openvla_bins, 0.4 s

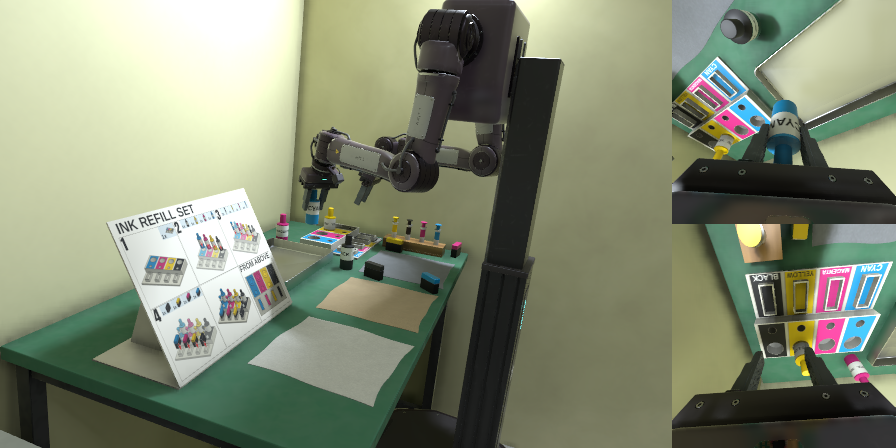R 88 -85 1781, -40 85 34, -37 20 -91, 55. L -70 -56 1525, -24 82 52, -88 4 -48, 40. Base. Camera 499, 9 -97 -25

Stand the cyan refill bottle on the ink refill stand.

128 128 128 128 128 128 128 130 134 186 127 137 131 78 128 128 128
